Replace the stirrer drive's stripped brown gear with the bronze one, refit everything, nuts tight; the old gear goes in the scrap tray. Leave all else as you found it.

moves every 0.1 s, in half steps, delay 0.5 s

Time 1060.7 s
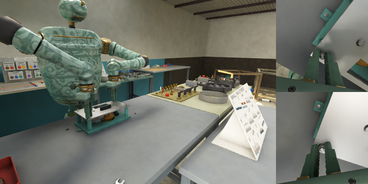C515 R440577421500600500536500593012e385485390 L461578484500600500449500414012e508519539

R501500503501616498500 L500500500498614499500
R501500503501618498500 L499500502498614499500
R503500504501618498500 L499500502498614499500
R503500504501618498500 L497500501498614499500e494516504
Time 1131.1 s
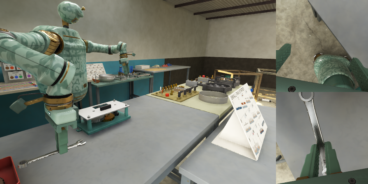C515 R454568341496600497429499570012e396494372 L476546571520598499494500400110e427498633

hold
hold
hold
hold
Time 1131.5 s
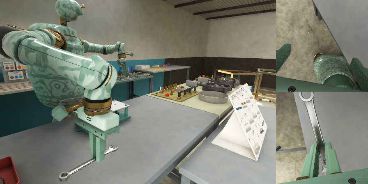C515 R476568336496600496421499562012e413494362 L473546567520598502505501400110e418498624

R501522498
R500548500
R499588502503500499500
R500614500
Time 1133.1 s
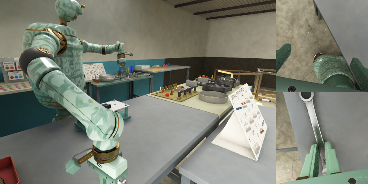C515 R478599336500600500421500561012e423509367 L473546567520598502506500400110e418498624

R500492500
R500478500
R497456501500500500529
R493432506
R490418513
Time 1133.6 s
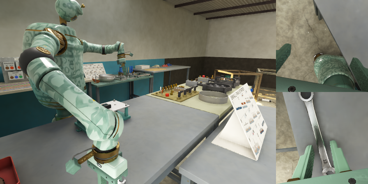C515 R478599336500600500421500561030e423509367 L473546567520598502506500400110e418498624

R485412517
R485426517
R490446513
R494470508
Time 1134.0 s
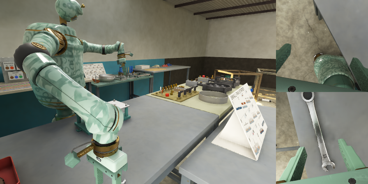C515 R478591337500600500421500561059e419503364 L473546567520598502506500400110e418498624

hold
R500496500
hold
hold
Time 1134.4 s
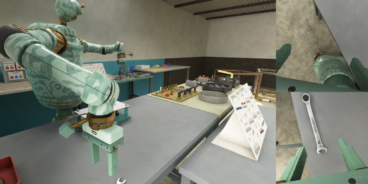C515 R475576340500600499421500561059e411493361 L473546567520598502506500400110e418498624

hold
hold
hold
hold
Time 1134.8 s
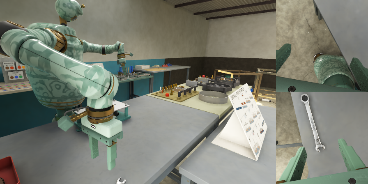C515 R475574340500600500421500561059e411492361 L473546567520598502506500400110e418498624

hold
hold
hold
hold
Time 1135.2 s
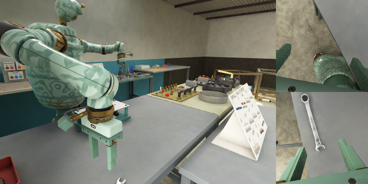C515 R475574340500600500421500561059e411492361 L473546567520598502506500400110e418498624

hold
hold
hold
hold
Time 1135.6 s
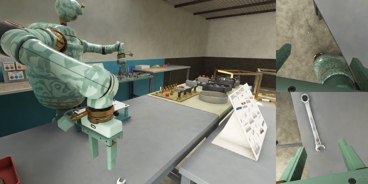C515 R475574340500600500421500561059e411492361 L473546567520598502506500400110e418498624

done
